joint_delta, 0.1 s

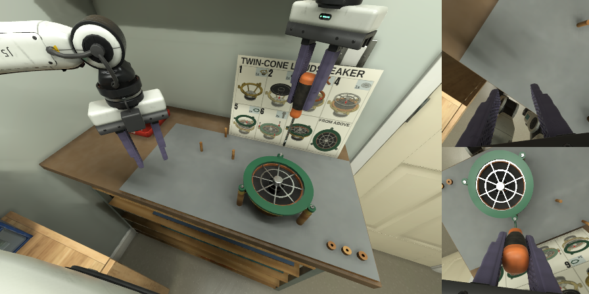R joints 115 10 -93 59 -69 104 -94, 526 -63 283, 0 0 -100, 58 81 0, 29. L joints 122 61 -112 120 -74 88 -83, 380 266 150, 0 0 -100, 66 -75 0, 49. Torso joints 385. Base. Head 15 45. Camera 149 21 477, 68 18 -71, 26 -97 0

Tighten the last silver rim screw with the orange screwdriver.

R500501500503500499503490 B500500500
